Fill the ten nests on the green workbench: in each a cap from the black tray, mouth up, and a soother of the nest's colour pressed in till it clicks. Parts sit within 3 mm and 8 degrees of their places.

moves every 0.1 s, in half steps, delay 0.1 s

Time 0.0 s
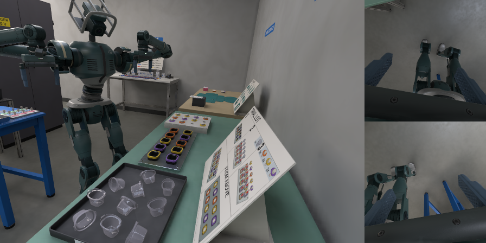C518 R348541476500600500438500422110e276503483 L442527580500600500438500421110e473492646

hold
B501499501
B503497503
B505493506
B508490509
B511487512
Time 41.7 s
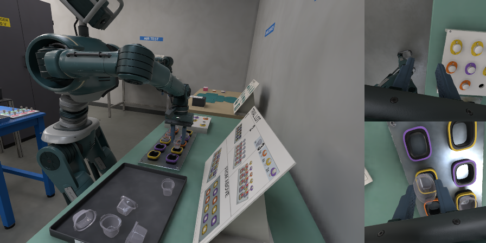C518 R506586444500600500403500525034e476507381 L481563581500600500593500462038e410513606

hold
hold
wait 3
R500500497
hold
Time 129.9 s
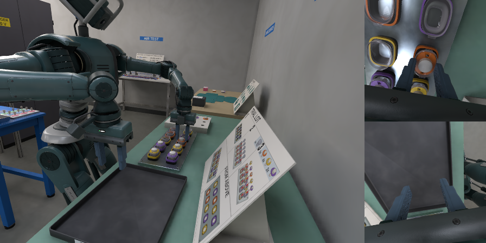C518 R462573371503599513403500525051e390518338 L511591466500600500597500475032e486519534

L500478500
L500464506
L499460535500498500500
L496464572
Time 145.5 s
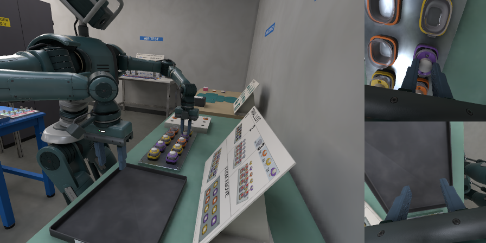C518 R462573371503599513403500525051e390518338 L516590484500600500597500476022e484517548

L499520501
L499522501
L499524501
L500520500
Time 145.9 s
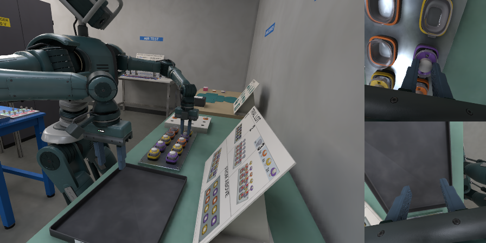C518 R461573371504599513403500525051e390518338 L516591484501600500597499476022e484517548

L500504500
L500488500
L500486500
hold
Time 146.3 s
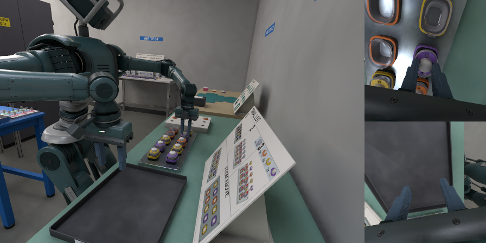C518 R462573371503599513403500525051e390518338 L516589484500600500597500476022e484517549

hold
hold
L500506500
L499512501500500500510
L499512501
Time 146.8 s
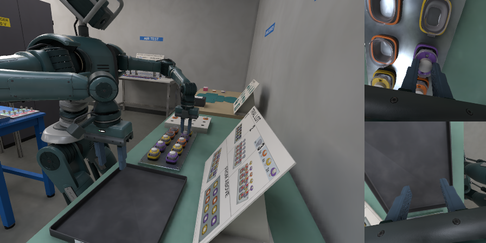C518 R462573371503599513403500525051e391518338 L516589484500600500597500476022e484516549

hold
hold
hold
L500498500
L501492499
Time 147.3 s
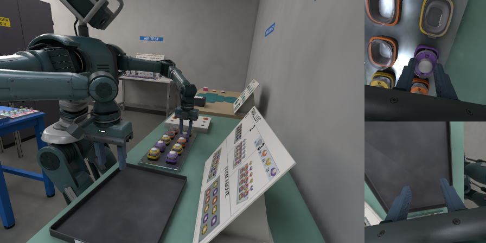C518 R462573371503599513403500525051e390518338 L516591484500600500597500476032e484517549

L501476499
L500464506
L494460534500502500500
L487466564
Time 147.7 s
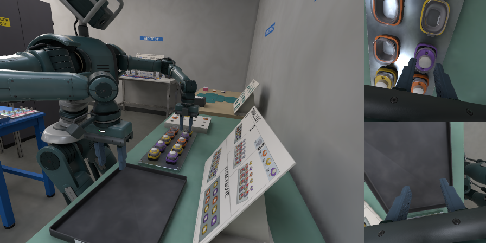C518 R462573371503599513403500525051e390518338 L516585485500600500597500475032e484515550

L483476593500504500500
L479488612501506501500e453482595
L477494619501506501500
L475498619
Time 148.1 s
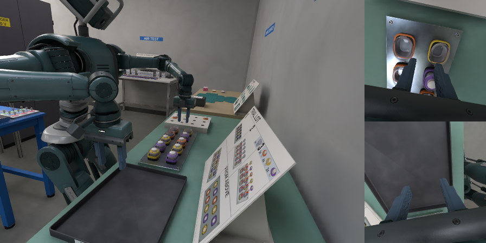C518 R462573371503599513403500525051e390518338 L511581505500600500596500472032e477511566

L476500620501504501500
L476500620501506501500
L477500619501506501500
L477502619500506500500
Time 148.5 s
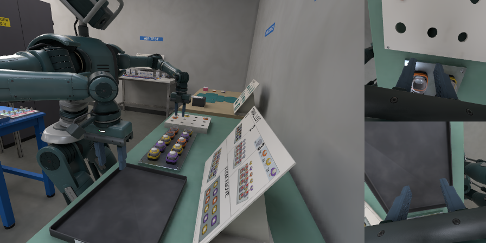C518 R462573371503599513403500525051e390518338 L506581531500600500595500469032e462510585

L477504613500506500500e417498555
L479508606501504501500
L485512581
L487516555501502501500
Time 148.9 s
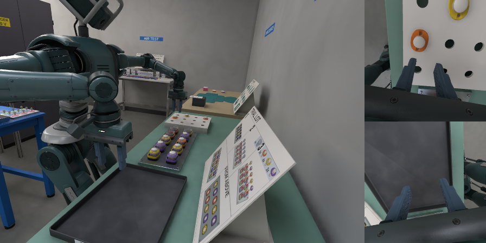C518 R462573371503599513403500525051e390518338 L501582554500600500594500465032e444511597

L494512528
hold
hold
hold
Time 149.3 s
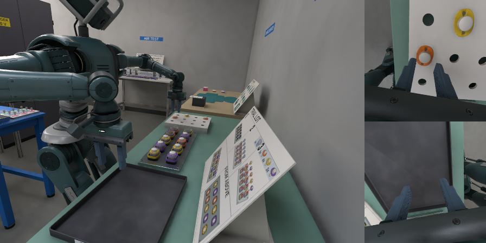C518 R462573371503599513403500525051e390518338 L500584559500600500593500464032e440512599

hold
L499518499
L497536500
L497540500
L500530500
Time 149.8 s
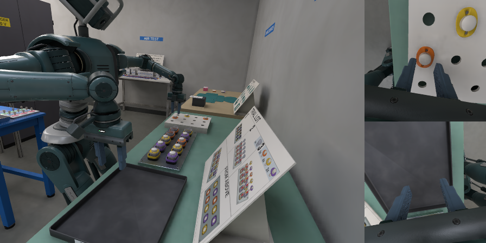C518 R462573371503599513403500525051e390518338 L500587559499600500593501464032e440513599

L500520500
L500510500500500500480
L500504500
hold
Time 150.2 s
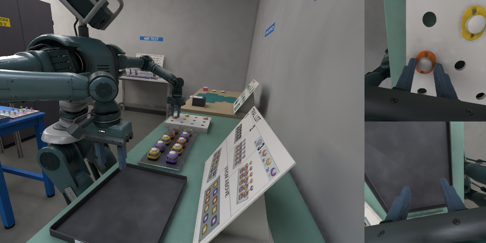C518 R462573371503599513403500525051e390518338 L500592559499600500593501464031e441514599

hold
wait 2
L500496500
L500486500
L500472500
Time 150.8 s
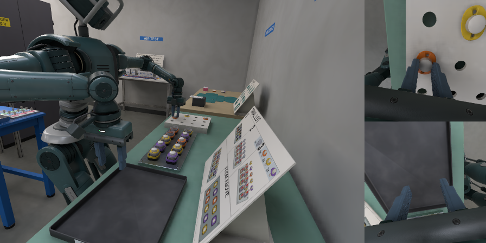C518 R462573371503599513403500525051e390518338 L500592559499600500593501464022e441514599

L500454500
L500440494
L500444463501498499500
L497458426500496500500e533482484
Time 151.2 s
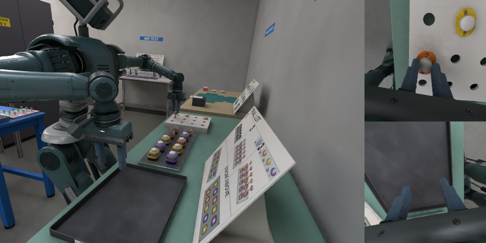C518 R462573371503599513403500525051e390518338 L500583559500600500593500464022e439512600

L496476394500494500500e559480469
Re500496500 L496490374500492500500
L493498366500492500500
L493500366497494500500
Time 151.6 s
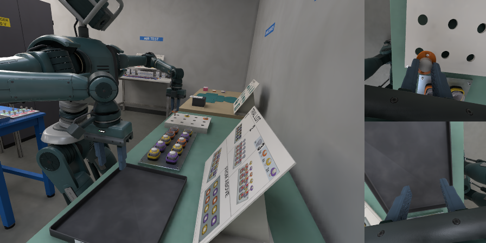C518 R462573371503599513403500525051e390518338 L499577538500600501595500468022e451508593

L491502367497494500500
L493500366497492500500
L493504368499492499500
L493510377499492499500
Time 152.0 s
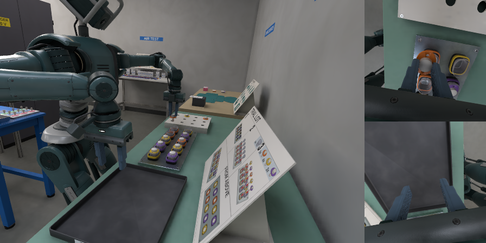C518 R462573371503599512403500525051e391518338 L498577510500600501596500473022e469508577

L494518407
L496522439499498501500
L499516470499498501500
hold
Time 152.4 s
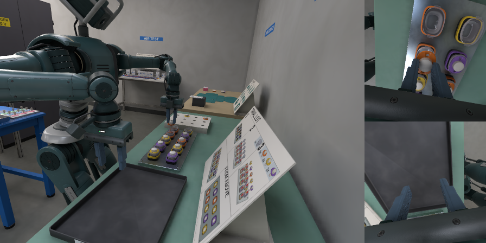C518 R462573371503599512403500525051e391518338 L497580491500600501597500477022e480511560

L500502500
hold
hold
hold
L499520501500504500500
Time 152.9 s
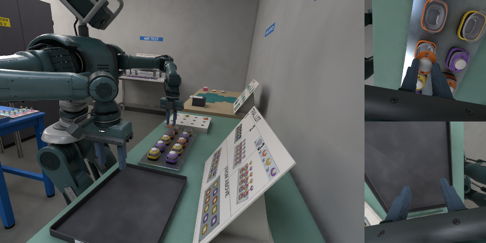C518 R462573371503599513403500525051e391518338 L497581488500600500597500478022e480511559

L499538501500506500500
L499540501
L500530500
L500522500
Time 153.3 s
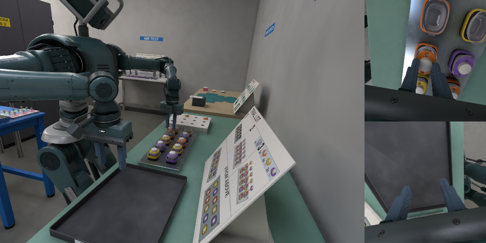C518 R462573371503599513403500525051e390518338 L496587488500600500597501475022e480514559

L500516500
L500516500
L500516500
L500520500
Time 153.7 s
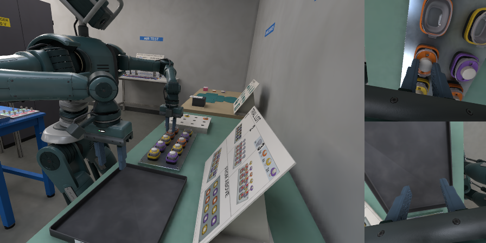C518 R462573371504599513403500525051e391518338 L497590488500600501597500475022e480516558

L500524500
hold
L500520503
L500504503
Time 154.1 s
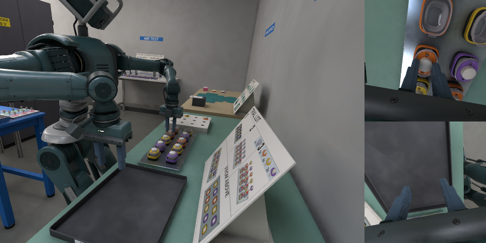C518 R461573371504599513403500525051e390518338 L497591488500600501597500475022e481516558

L500490503500500500500e500486500
L499486501
hold
L500498500
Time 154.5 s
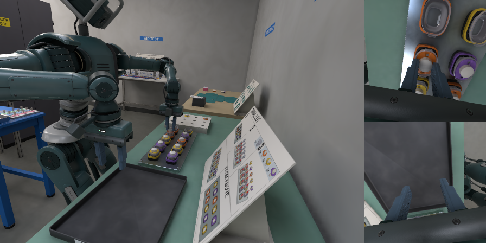C518 R462573371503599513403500525051e391517338 L496589489500600500597500475022e480514558

hold
hold
L500508500
L500514500500500500510
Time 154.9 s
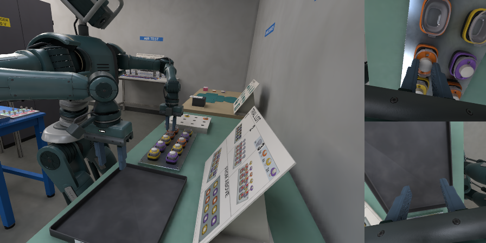C518 R462573371503599513403500525051e391517338 L497589489500600500597500475022e480514558

L500512500
hold
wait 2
L500498500
L500492500
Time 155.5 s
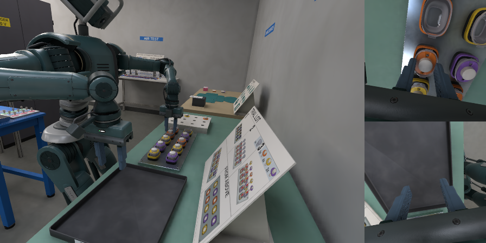C518 R462573371503599513403500525051e391517338 L497591488500600500597500475032e481515558

L500476500
L501464507
L511460537500496500500
L523464574500494500500
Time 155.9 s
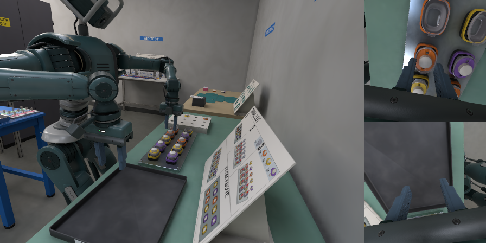C518 R462573371503599513403500525051e391517338 L497586489500600500597500475032e480513559

L530478606500492500500
L534490624500490500500
L537498630501488501500
L537500630501488501500
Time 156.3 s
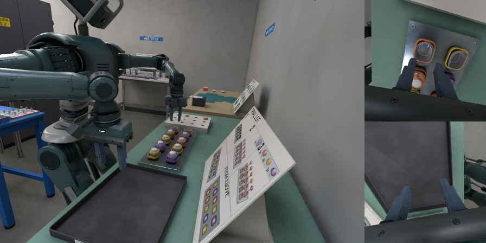C518 R462573371503599513403500525051e390517338 L502581509500600500598500481032e471510575

L537500630501488501500
L535500631501488499500
L535502631501488499500e451498538
L537502630501490501500e458498531
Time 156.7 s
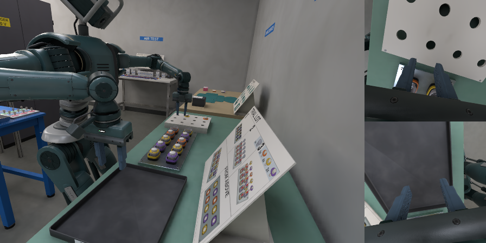C518 R462573371503599513403500525051e390517338 L510581537500600500599500490032e458511589

L537504627501490501500e466500523
L533508620503490500500
L527514595501492499500
L517518562500494500500
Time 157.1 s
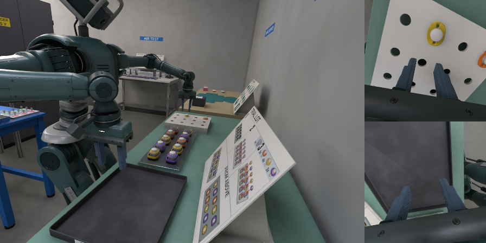C518 R462573371504599513403500525051e390518338 L517582564500600500600500497032e450511594

L509514531
hold
hold
hold
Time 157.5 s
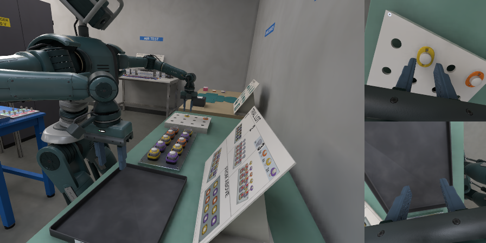C518 R462573371503599513403500525051e390518338 L519584573500600499600500500032e450512594

hold
L501516499
L501532499501498499500
L500536500
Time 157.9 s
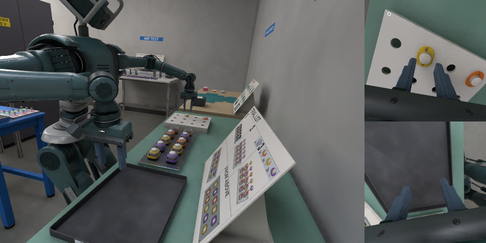C518 R462573371503599513403500525051e391518338 L520585573500600500600500500032e450513594

L500528500
L499520499
L500512500500500500480
hold
